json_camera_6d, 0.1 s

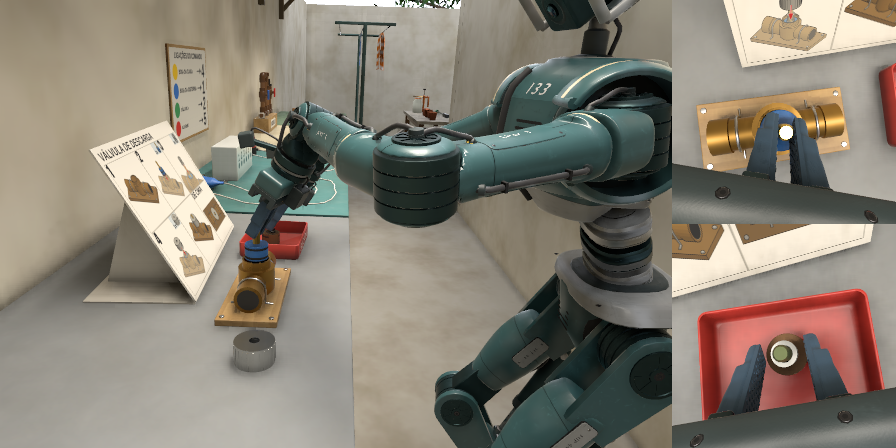R -147 -5 1132, -56 79 25, -1 -30 95, 36. L -137 7 853, -49 76 42, 35 -27 90, 12. Base. Camera 1203, 3 -95 -31
{"right": {"position": [-0.147, -0.005, 1.132], "rotation": [-0.828, -0.532, -0.179, -0.010, -0.305, 0.952], "gripper": 0.036}, "left": {"position": [-0.137, 0.007, 0.853], "rotation": [-0.795, -0.591, 0.140, 0.355, -0.265, 0.896], "gripper": 0.012}, "base": [0.000, 0.000, 0.000]}

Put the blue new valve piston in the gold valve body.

{"right": {"position": [-0.147, -0.006, 1.132], "rotation": [-0.828, -0.532, -0.179, -0.010, -0.304, 0.953], "gripper": 0.036}, "left": {"position": [-0.138, 0.023, 0.858], "rotation": [-0.794, -0.591, 0.140, 0.355, -0.265, 0.896], "gripper": 0.000}, "base": [0.000, 0.000, 0.000]}
